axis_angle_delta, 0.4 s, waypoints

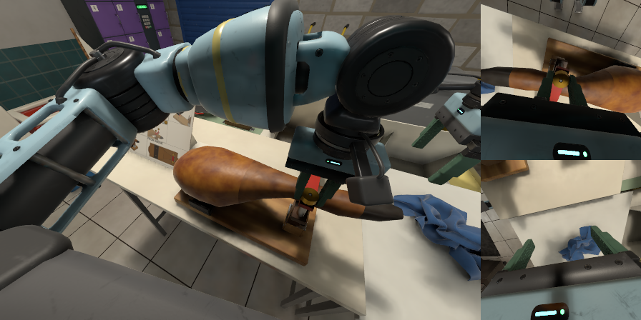R 531 -314 235, 0 0 -100, 98 -18 0, 110. L 376 -62 229, 0 0 -100, 15 99 0, 28. Base. Head 14 45. Camera 186 20 480, 69 17 -70, 25 -97 0

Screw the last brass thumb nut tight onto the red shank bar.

right position: 0.0 0.0 0.0
left position: 0.0 0.0 0.0; rotation: 0.00 0.00 -1.00 8.1; gripper: 2.1
base: 0.0 0.0 0.0
